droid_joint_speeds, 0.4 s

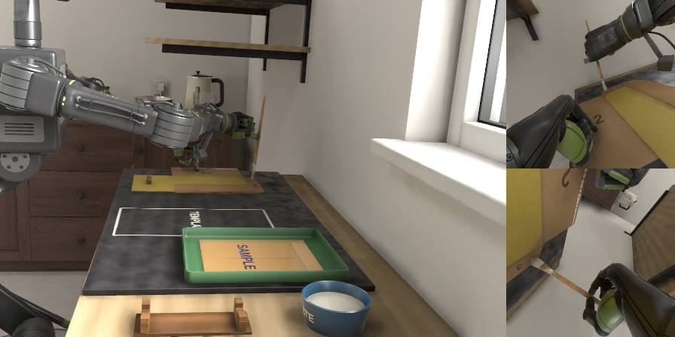R joints 77 12 -88 82 4 -40 -6, 659 88 144, 97 -11 -23, 10 99 -6, 0, tips 17 36 107, 19 54 108, 6 45 63, -11 43 56, -22 42 51. L joints 51 70 -77 120 9 -26 92, 483 195 23, 30 -45 -84, -93 7 -37, 0, tips 21 -44 80, 17 -47 124, 6 -44 74, -10 -40 66, -22 -39 60. Torso joints 321. Base. Camera 216 -1454 413, 26 94 -22, 97 -25 6

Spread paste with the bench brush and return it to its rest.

[-0.02, 0.16, 0.03, 0.16, -0.02, -0.10, 0.01, 1.00, 0.000, 0.000, 0.000, 0.000, 0.000, 0.000, 0.000, 0.000, 0.000, 0.000, 0.000, 0.000, 0.000, 0.000, 0.000, 0.00, 0.00, 0.00, 0.00, 0.00, 0.00, 0.00, 1.00, 0.000, 0.000, 0.000, -0.001, -0.001, -0.002, 0.000, 0.000, 0.000, 0.000, 0.000, 0.000, 0.000, 0.000, 0.000, 0.000, 0.000, 0.000, 0.000]
